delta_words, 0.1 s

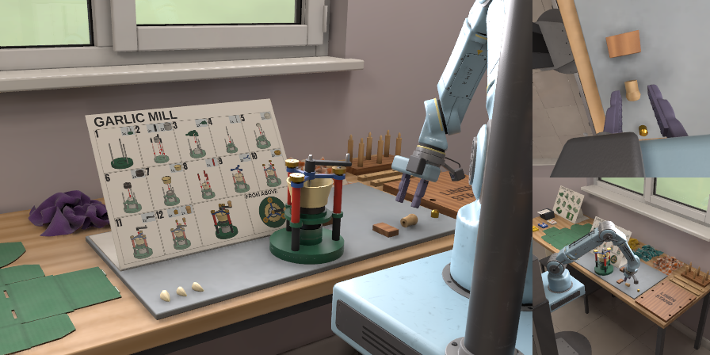R 329 417 1220, -29 94 -20, -57 1 82, 34. Base. Camera 1252, 0 29 96, 100 -1 0

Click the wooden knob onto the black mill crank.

R down 10 tipaway 0 B500500500
